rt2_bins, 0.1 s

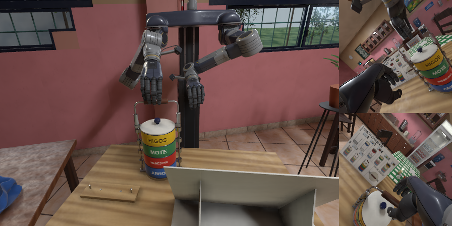R 580 -218 326, 6 -2 -100, 100 1 6, 44, tips 15 17 124, 21 76 125, 4 76 126, -13 76 121, -28 79 109. L 449 -68 242, 49 -2 -87, -87 7 -49, 20, tips 15 -30 124, 21 -65 125, 5 -64 126, -12 -65 121, -28 -67 109. Base. Camera 1220 -198 529, -92 3 -38, 5 100 -4

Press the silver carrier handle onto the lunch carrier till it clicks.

0 128 128 132 128 128 128 137 128 128 128 128 128 128 128 128 128 128 128 128 128 128 128 128 128 128 128 128 128 201 128 128 128 128 128 128 128 128 128 128 128 128 128 128 128 128 128 128
